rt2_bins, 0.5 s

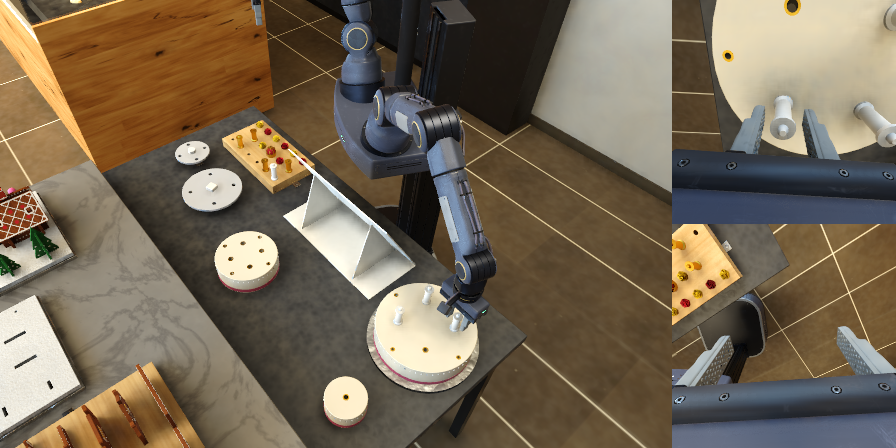R 375 -422 393, 0 0 -100, 0 -100 0, 110. L 48 746 124, 0 0 -100, 41 -91 0, 39. Base. Camera 499 1327 1235, -15 -65 -75, -97 23 0

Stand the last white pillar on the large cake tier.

0 128 128 128 128 128 128 0 135 125 167 128 128 128 164 128 128 128
